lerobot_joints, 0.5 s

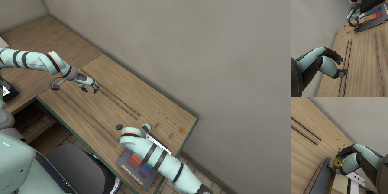R joints 79 56 -74 133 84 -116 142, 435 -127 922, -1 0 -100, 98 -19 -1, 23, tips 11 22 104, 20 58 105, 5 58 105. L joints 52 84 -29 135 107 -75 42, 403 200 1020, 0 0 -100, -71 71 0, 25, tips 13 -21 104, 20 -58 105, 5 -58 105. Torso joints 227. Base. Camera 242 -192 1599, 47 24 -85, 61 -79 11
{"right_j1.pos": 79.0, "right_j2.pos": 56.4, "right_j3.pos": -74.2, "right_j4.pos": 132.7, "right_j5.pos": 83.6, "right_j6.pos": -115.8, "right_j7.pos": 142.4, "right_grip.pos": 29, "right_thumb_x.pos": 10.8, "right_thumb_y.pos": 21.9, "right_thumb_z.pos": 104.1, "right_index_x.pos": 20.2, "right_index_y.pos": 58.0, "right_index_z.pos": 105.1, "right_middle_x.pos": 4.9, "right_middle_y.pos": 57.8, "right_middle_z.pos": 104.7, "left_j1.pos": 51.9, "left_j2.pos": 84.4, "left_j3.pos": -28.5, "left_j4.pos": 135.1, "left_j5.pos": 107.4, "left_j6.pos": -75.0, "left_j7.pos": 41.5, "left_grip.pos": 31, "left_thumb_x.pos": 12.6, "left_thumb_y.pos": -20.9, "left_thumb_z.pos": 104.1, "left_index_x.pos": 19.7, "left_index_y.pos": -58.4, "left_index_z.pos": 105.2, "left_middle_x.pos": 5.5, "left_middle_y.pos": -58.3, "left_middle_z.pos": 105.3, "t1.pos": 226.5, "forward.pos": 0.0, "left.pos": 0.0, "turn_left.pos": 0.0}

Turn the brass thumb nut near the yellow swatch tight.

{"right_j1.pos": 67.7, "right_j2.pos": 70.1, "right_j3.pos": -63.5, "right_j4.pos": 127.6, "right_j5.pos": 81.7, "right_j6.pos": -61.9, "right_j7.pos": 45.8, "right_grip.pos": 35, "right_thumb_x.pos": 12.5, "right_thumb_y.pos": 18.5, "right_thumb_z.pos": 104.1, "right_index_x.pos": 20.2, "right_index_y.pos": 60.6, "right_index_z.pos": 105.2, "right_middle_x.pos": 4.9, "right_middle_y.pos": 59.7, "right_middle_z.pos": 104.7, "left_j1.pos": 51.8, "left_j2.pos": 84.4, "left_j3.pos": -28.5, "left_j4.pos": 135.0, "left_j5.pos": 107.4, "left_j6.pos": -75.0, "left_j7.pos": 41.4, "left_grip.pos": 31, "left_thumb_x.pos": 12.5, "left_thumb_y.pos": -21.0, "left_thumb_z.pos": 104.1, "left_index_x.pos": 19.7, "left_index_y.pos": -58.4, "left_index_z.pos": 105.2, "left_middle_x.pos": 5.4, "left_middle_y.pos": -58.3, "left_middle_z.pos": 105.3, "t1.pos": 226.5, "forward.pos": 0.0, "left.pos": 0.1, "turn_left.pos": 0.0}
